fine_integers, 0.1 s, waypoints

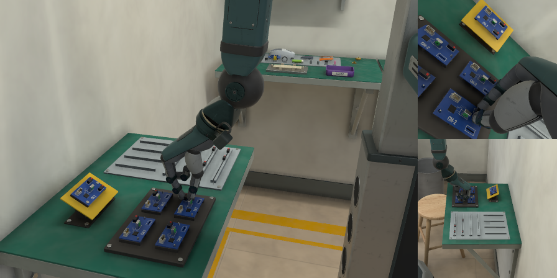R 37 -457 25, 2 8 -100, -10 -99 -8, 0, tips 15 37 125, 16 56 126, 6 44 71. Base. Camera 649 -260 427, -88 -22 -41, -24 97 0
3666,-45706,2550,-30537,1505,-195,0,1508,3750,12471,1607,5552,12562,647,4375,7149,0,0,0

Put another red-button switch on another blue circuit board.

3678,-45749,2580,-30540,1513,-179,0,1508,3499,12472,1606,5759,12567,643,4366,7276,102,0,-1
